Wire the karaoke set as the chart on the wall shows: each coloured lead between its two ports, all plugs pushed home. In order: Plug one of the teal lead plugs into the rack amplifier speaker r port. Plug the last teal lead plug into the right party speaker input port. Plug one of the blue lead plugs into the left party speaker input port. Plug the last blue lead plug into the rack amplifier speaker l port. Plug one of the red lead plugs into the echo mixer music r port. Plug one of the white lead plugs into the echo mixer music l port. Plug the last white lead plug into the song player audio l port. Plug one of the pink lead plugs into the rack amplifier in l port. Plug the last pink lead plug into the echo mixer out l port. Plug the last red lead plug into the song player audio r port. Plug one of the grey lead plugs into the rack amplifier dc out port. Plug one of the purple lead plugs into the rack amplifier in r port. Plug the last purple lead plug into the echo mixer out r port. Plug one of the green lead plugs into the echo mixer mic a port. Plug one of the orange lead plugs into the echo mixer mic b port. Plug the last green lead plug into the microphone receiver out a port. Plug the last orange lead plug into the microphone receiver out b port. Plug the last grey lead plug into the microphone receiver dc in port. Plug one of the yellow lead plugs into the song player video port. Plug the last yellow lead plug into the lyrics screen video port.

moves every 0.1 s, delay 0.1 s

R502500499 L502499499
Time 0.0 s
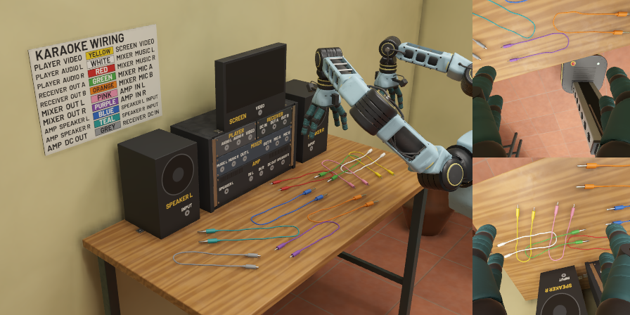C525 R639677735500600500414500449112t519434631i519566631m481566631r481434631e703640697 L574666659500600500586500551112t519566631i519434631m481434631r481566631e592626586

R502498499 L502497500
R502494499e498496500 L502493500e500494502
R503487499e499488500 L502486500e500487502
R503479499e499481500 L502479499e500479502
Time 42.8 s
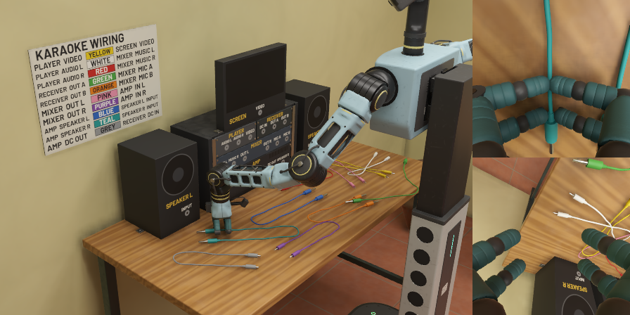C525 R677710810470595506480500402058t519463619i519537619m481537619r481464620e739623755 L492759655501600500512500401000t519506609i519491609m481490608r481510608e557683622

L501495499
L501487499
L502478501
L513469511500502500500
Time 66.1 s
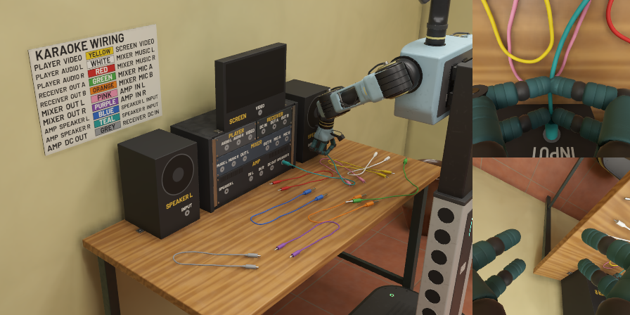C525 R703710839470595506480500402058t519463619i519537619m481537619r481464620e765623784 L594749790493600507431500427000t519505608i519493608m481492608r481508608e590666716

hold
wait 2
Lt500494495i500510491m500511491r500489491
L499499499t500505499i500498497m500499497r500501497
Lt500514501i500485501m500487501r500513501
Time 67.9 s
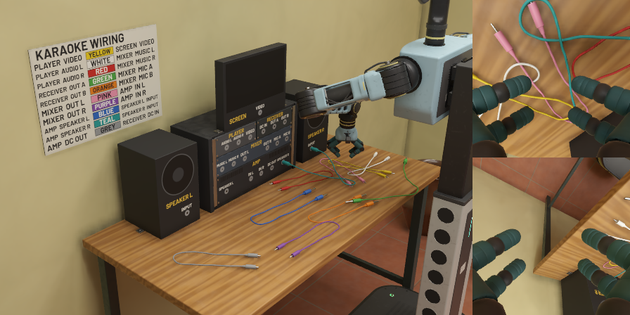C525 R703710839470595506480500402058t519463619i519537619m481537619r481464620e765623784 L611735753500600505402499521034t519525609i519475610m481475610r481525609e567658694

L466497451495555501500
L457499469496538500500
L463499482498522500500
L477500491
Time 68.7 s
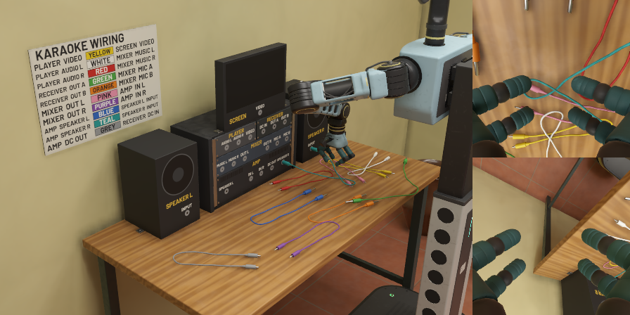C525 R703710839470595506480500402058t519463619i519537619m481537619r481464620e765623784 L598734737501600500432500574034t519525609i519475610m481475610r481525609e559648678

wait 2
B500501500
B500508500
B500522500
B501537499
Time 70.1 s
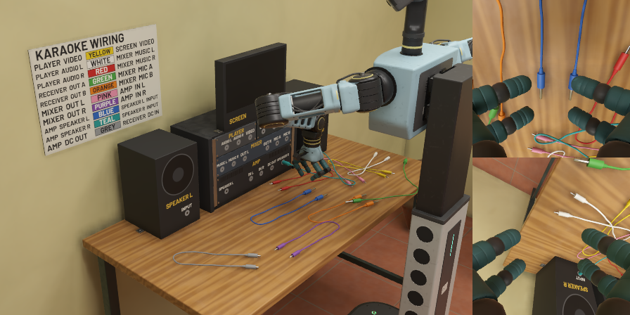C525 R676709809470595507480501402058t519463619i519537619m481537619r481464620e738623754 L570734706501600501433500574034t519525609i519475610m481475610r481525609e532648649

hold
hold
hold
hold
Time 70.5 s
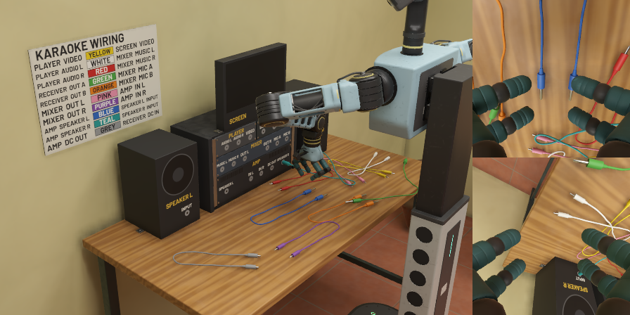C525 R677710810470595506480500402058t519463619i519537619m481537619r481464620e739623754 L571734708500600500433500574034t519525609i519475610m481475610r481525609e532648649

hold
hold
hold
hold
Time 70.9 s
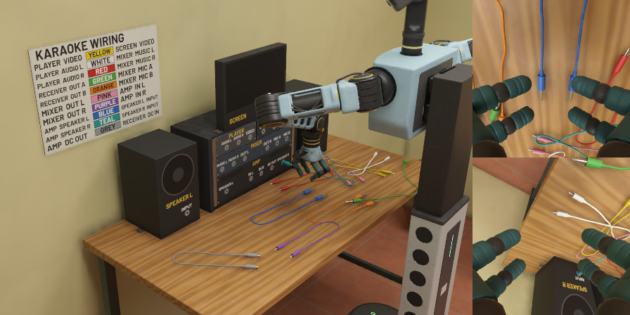C525 R677709809470595506480500402058t519463619i519537619m481537619r481464620e739623754 L571734707501600500433500574034t519525609i519475610m481475610r481525609e532648649

hold
hold
L492518506
L485537514
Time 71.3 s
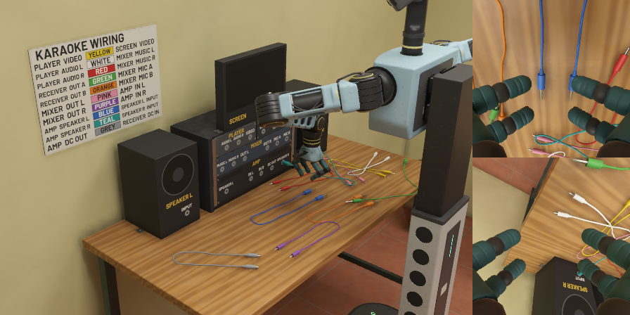C525 R677710810470595506480500402058t519463619i519537619m481537619r481464620e739623754 L571734707501600500433500574034t519525609i519475610m481475610r481525609e532648649

L480552520500501500500
L479553521
L485539514501501501500
L491521507
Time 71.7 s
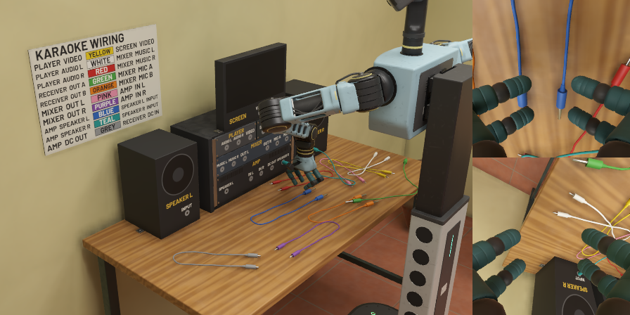C525 R677710810470595506480500402058t519463619i519537619m481537619r481464620e739623754 L565748713501600499433501574034t519525609i519475610m481475610r481525609e535654655

hold
hold
hold
hold
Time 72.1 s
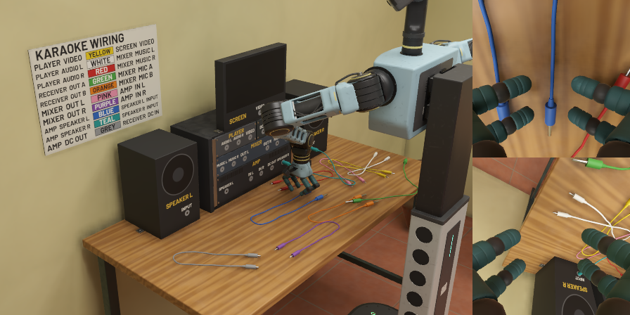C525 R677709810470595506480500402058t519463619i519537619m481537619r481464620e739623754 L563753715500600500434500575034t519525609i519475610m481475610r481525609e537657656

L501504500500501500500t500495500i500505500m500504500r500495500
L501508500
L502512500499502501500m500504500
L501514500500502501500t500495500i500505500m500505500r500495500
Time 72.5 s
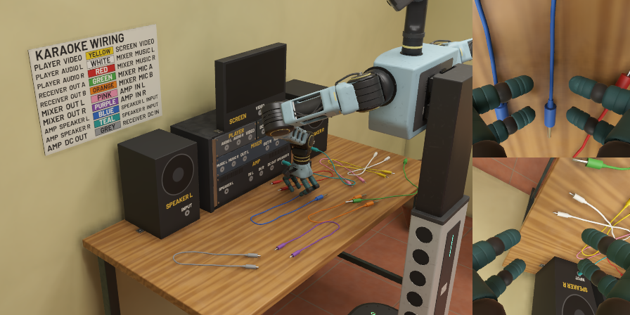C525 R677710810470595506480500402058t519463619i519537619m481537619r481464620e739623754 L563755715500600500434500575026t519521609i519478609m481478610r481522609e537658657

L501514499500502501500t500495500i500505500m500505500r500495500
L501512499t500495500i500505500m500505500r500495500
L501508499t500495500i500505500m500505500r500495500
L500506499t500495500i500505500m500505500r500495500
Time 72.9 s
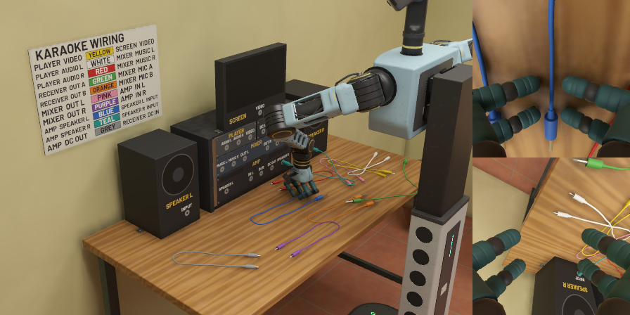C525 R677709810470595506480500402058t519463619i519537619m481537619r481464620e739623754 L564759715499600499436500577016t519516609i519484609m481483609r481516609e539660659

Lt500495500i500505500m500505500r500495500
Lt500495500i500505500m500504500r500495500
Lt500495501i500504501m500499501r500501501
Lt500496501i500504501
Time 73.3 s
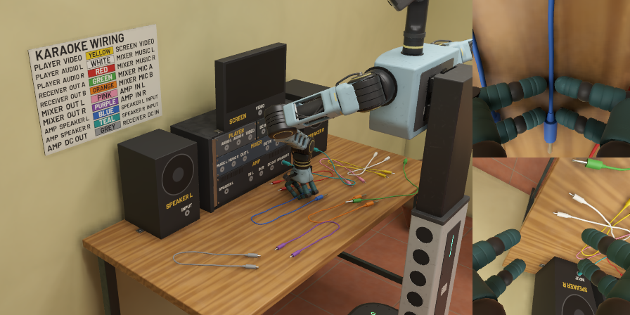C525 R677710810470595506480500402058t519463619i519537619m481537619r481464620e738623754 L564759716499600500436500577005t519510608i519489608m481488608r481511608e539660659

Lt500496501i500504501
Lt500496501i500504501
Lt500499501i500500501m500499501r500501501
Lt500497498i500505497m500505498r500494498
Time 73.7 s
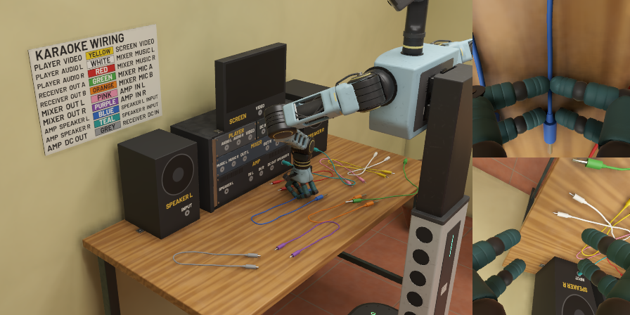C525 R677710810470595506480500402058t519463619i519537619m481537619r481464620e739623754 L564759716499600500436500577000t519506609i519491608m481487608r481512608e539660659

Lt500494495i500511492m500511493r500488493
Lt500491492i500515488m500515489r500485489
L500500497m500512491r500488491
L501494497i500513491
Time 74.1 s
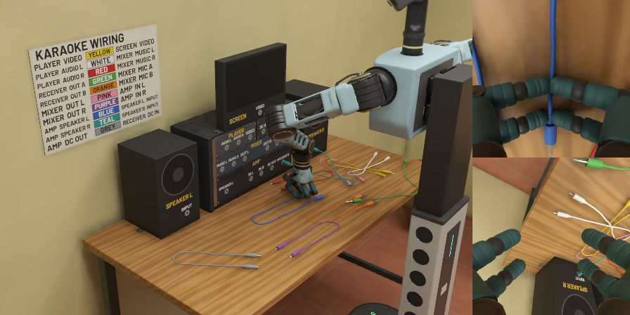C525 R677710810470595506480500402058t519463619i519537619m481537619r481464620e739623754 L564760716499600499436500577000t519505607i519493607m481491606r481508606e539661659

L500486497t500492494
L498478496t500493495i500511492m500510493r500491493
L487468487500495500500t500495497i500507496m500506497r500495497
L474462475500489500500t500496498i500506497m500505498r500496498e482473467
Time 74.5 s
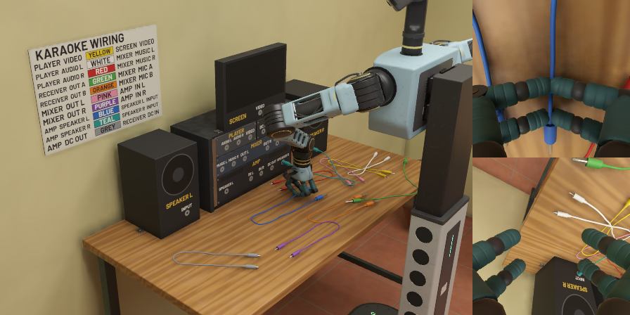C525 R677710810470595506480500402058t519463619i519537619m481537619r481464620e739623754 L563755715499600500436500576000t519505607i519493607m481491606r481508606e537657656

L459464461500480499500t500495497i500508495m500506496r500494496e481470450
L450470451501472499500t500493495i500510493m500508494r500492494
L445475446501467499500i500511492m500510493r500491493
L444477444501464499500t500492494i500512490m500511492r500489492
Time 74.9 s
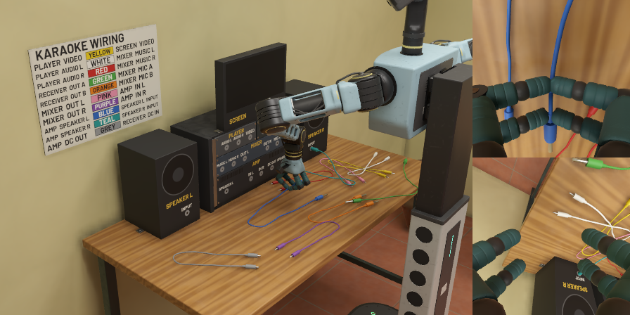C525 R677710810470595506480500402058t519463619i519537619m481537619r481464620e739623754 L552745705499600500423499563000t519505608i519493608m481490607r481508607e532650643

L443479444500463499500t500491493i500513489m500512491r500488491
L443481444500463499500
L442484445501464499500
L442489445501464500500t500491493
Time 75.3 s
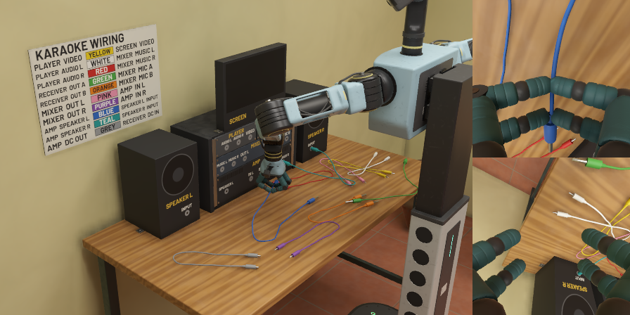C525 R677709809470595506480500402058t519463619i519537619m481537619r481464620e739623754 L534738687500600502404500527000t519505608i519494608m481491607r481508607e532643621

L442493445501464500500
L442497445501464500500t500492494i500512490m500511492r500490492
L442500446501464501500t500494496i500509494m500507495r500493495
L441502447501463501500t500495497i500507496m500505497r500495497
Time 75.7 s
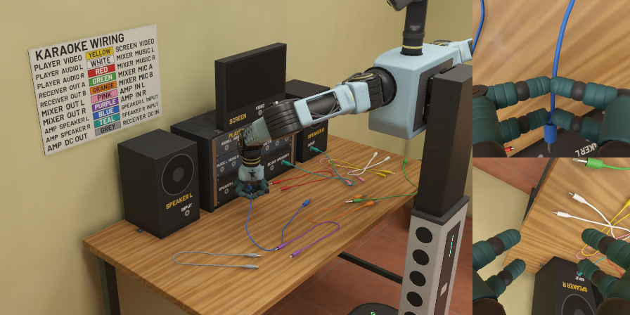C525 R677709809470595506480500402058t519463619i519537619m481537619r481464620e739623754 L512735667500600503402501481000t519505608i519493608m481491607r481508607e538640605

L441504449501463501500t500496497i500506496r500496497e502497495
L441509453501464501500t500494496i500508494m500507495r500494495
L445522467501467502500i500510493m500508494r500492494
L452534483500472502500t500493495i500511492m500510493r500491493
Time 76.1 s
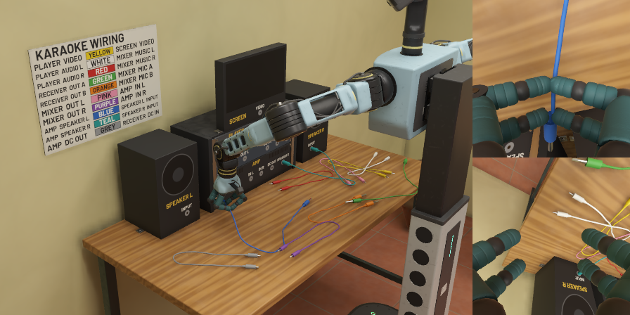C525 R677709809470595506480500402058t519463619i519537619m481537619r481464620e739623754 L495736653499600504415501447000t519505608i519493609m481490608r481508608e539639604

L466537497500481501500t500492494i500512490m500511492r500489492
L479531504t500491493i500514489m500512491r500488491
L490519505500496502500t500490492i500514488m500512490r500488490
hold
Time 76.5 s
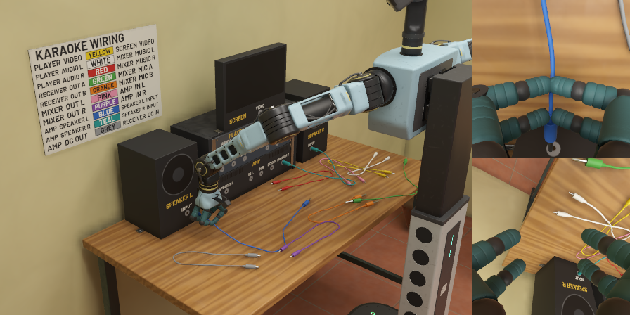C525 R676709810470595506480500402058t519463619i519537619m481537619r481464620e739623754 L481747649498600504432501427000t519505608i519493608m481491607r481508608e535646615

Lr500488490
Lt500493495i500511492m500509494r500491494
Lt500495497i500507496m500505497r500495497
hold
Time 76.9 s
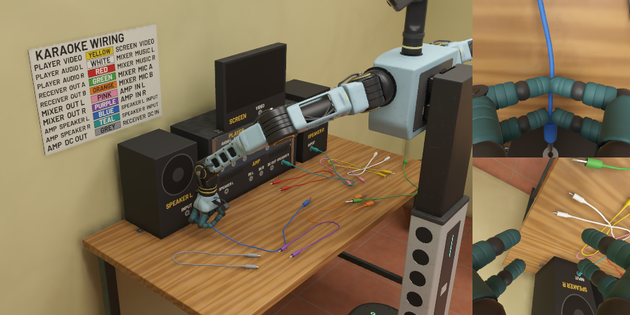C525 R677709809470595506480500402058t519463619i519537619m481537619r481464620e739623754 L480749650496600504433500426000t519505609i519493609m481491608r481508608e534648617

Li500507495
L501500500
hold
hold
L499498501
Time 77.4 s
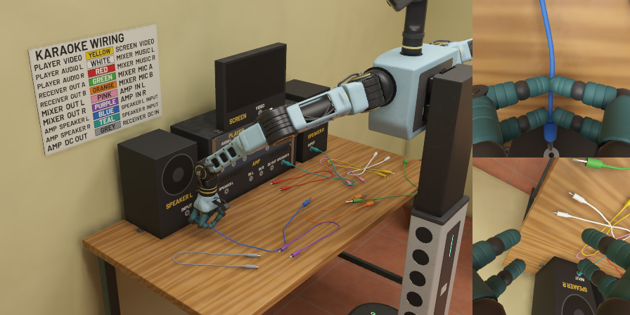C525 R677709809470595506480500402058t519463619i519537619m481537619r481464620e739623754 L480749650496600504432500426000t519505609i519493609m481491608r481508608e534648617

L497497501
L495497502
L495498503
L495498504
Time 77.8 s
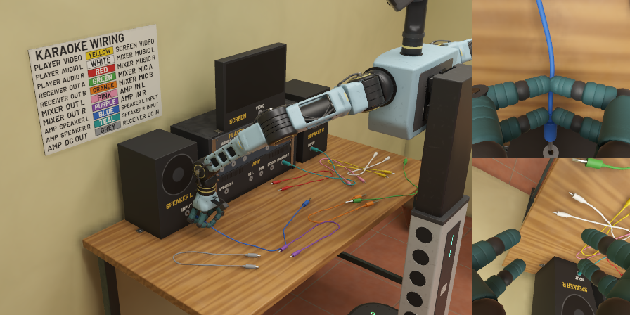C525 R677709809470595506480500402058t519463619i519537619m481537619r481464619e739623754 L479749651496600504432500426000t519505609i519493609m481491608r481508608e534648618

L495498504
L495498505
L496498505
L495498504
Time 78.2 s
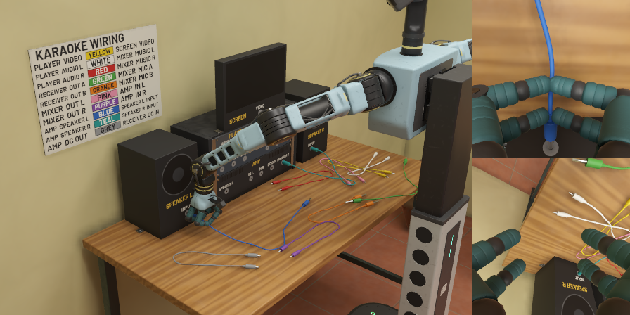C525 R677709809470595506480500402058t519463619i519537619m481537619r481464620e739623754 L477748652496600504432500426000t519505609i519493609m481491608r481508608e534649620

L495499504
L495500505
L495500505i500508494m500507495r500494495
L494499506t500493495i500510493m500508494r500492494
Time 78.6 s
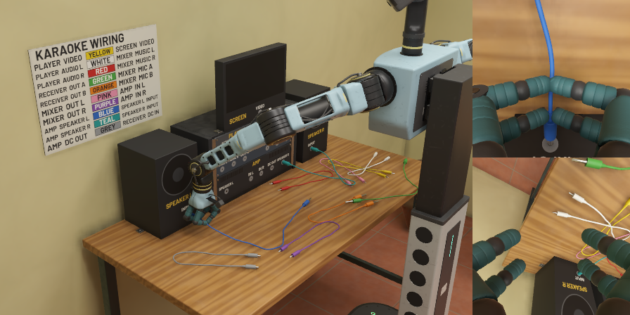C525 R677709809470595506480500402058t519463619i519537619m481537619r481464620e739623754 L476748654496600504432500426000t519505609i519493609m481491608r481508608e533650622

L494499507t500492494i500511491m500510493r500491493
L494499506t500491493i500513489m500511491r500489491
L494499506t500491492i500514488m500513490r500488490
L493499507t500490492i500515487m500513489r500487489
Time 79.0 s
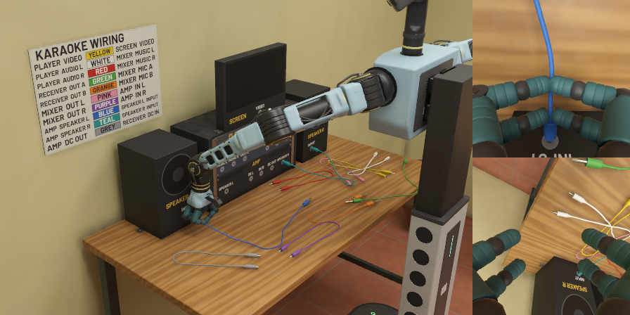C525 R677709809470595506480500402058t519463619i519537619m481537619r481464620e738623754 L474748655496600504432500426000t519505609i519493609m481491608r481508608e533651625

L492499509
L490499510
L490500510
L492499508
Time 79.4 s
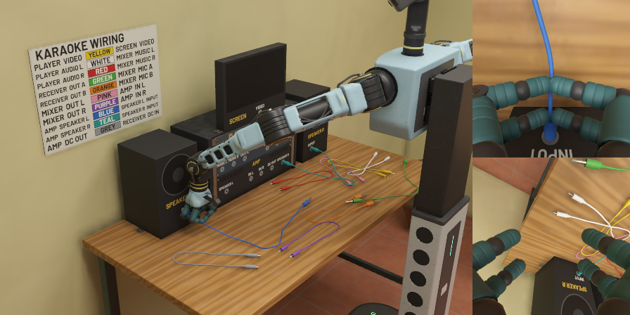C525 R677709809470595507480500402058t519463619i519537619m481537619r481464620e739623754 L472748656496600504432500426000t519504609i519493609m481491608r481508608e533652628

hold
L495499505
L497499503
L499499501
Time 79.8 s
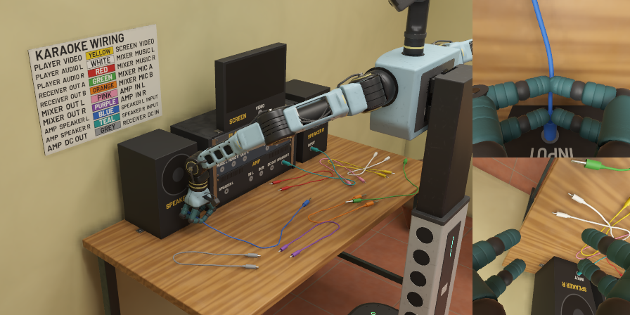C525 R677709809470595507480500402058t519463619i519537619m481537619r481464620e739623754 L472748657495600504432500426000t519504609i519493609m481491608r481507608e533653629

L501499500
L501499500
L502499500
hold
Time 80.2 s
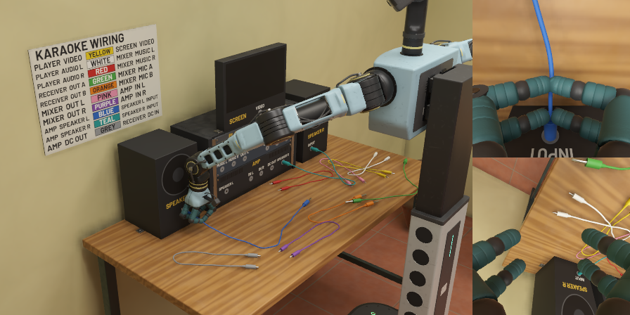C525 R677709809470595506480500402058t519463619i519537619m481537619r481464620e739623754 L472748657495600504432500426000t519504609i519493609m481491608r481507608e533652628

L501499500
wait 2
Lt500491492i500514488m500512490r500488490
L500499500t500500496i500505494m500504495r500496495
Lt500513500i500490499m500491500r500510500
L501498500t500519501i500482501m500484502r500517502
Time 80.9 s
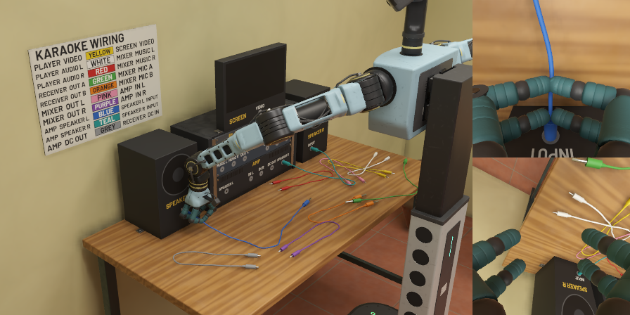C525 R677709809470595506480500402058t519463619i519537619m481537619r481464620e739623754 L472748657496600504432500426000t519505609i519493609m481491608r481508608e533652627

L504491496t500518502i500480502m500483502r500518502
L511484492500501500500i500487502m500488502r500512502e499482479
L527473491500505500500m500495501r500505501
L545467493500511499500i500499500
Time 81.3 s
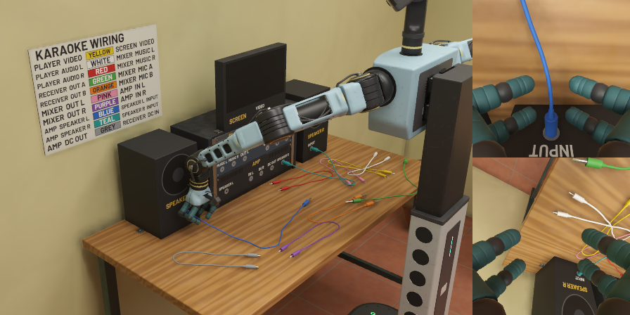C525 R677709810470595506480500402058t519463619i519537619m481537619r481464620e739623754 L473746656495600504432500426032t519524610i519476609m481476609r481524609e533649624

L562471505499519499500
L573480517499526499500
L578489528499530498500
L579493533499532498500
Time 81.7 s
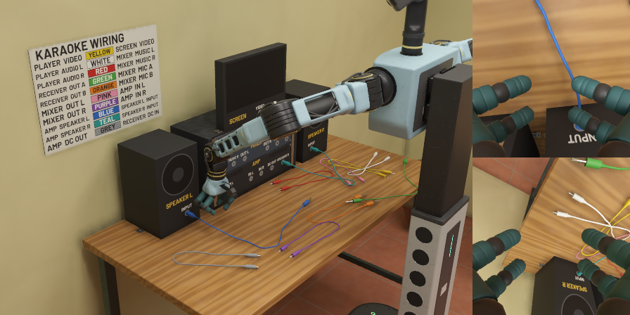C525 R677709809470595506480500402058t519463619i519537619m481537619r481464620e739623754 L490737657496600504420499440034t519525610i519475610m481475610r481526610e536640609

L578495535499533498500
L578496535499534498500e498499503
L579496536499534498500e493500513
L579496537499534499500
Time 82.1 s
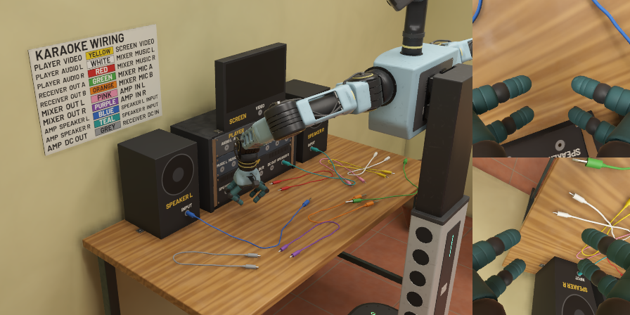C525 R677709810470595506480500402058t519463619i519537619m481537619r481464620e738623754 L516736668498600503404499472034t519525610i519475610m481475610r481526610e538639606

L579496537499533499500
L578497538499533499500
L578500538499533499500
L574508536499533499500
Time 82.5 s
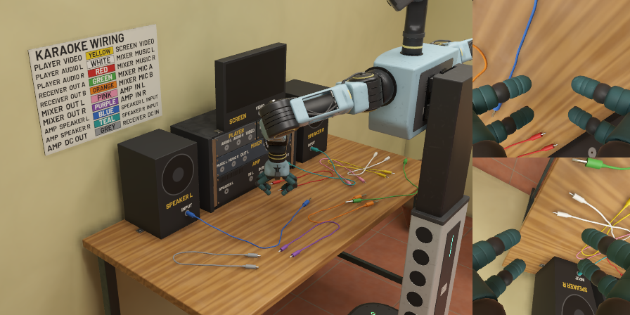C525 R677709810470595506480500402058t519463619i519537619m481537619r481464619e738623754 L542734680499600502401499510034t519525610i519475610m481475610r481525610e534641614

L554528527499530500500
L532547516499526500500e499526547
L514551507500518500500
L505541501
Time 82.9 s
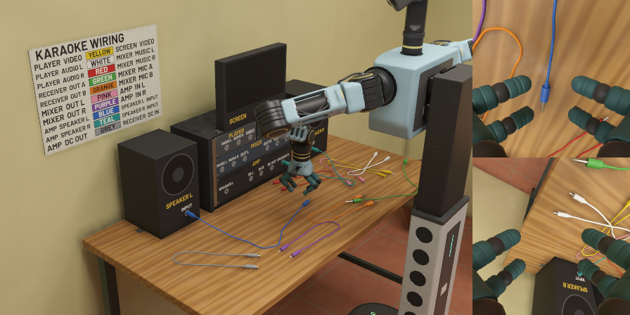C525 R677710810470595506480500402058t519463619i519537619m481537619r481464620e738623754 L561742690500600499410500544034t519525610i519475610m481475610r481525610e531648632

L501525499501505500500
hold
hold
hold
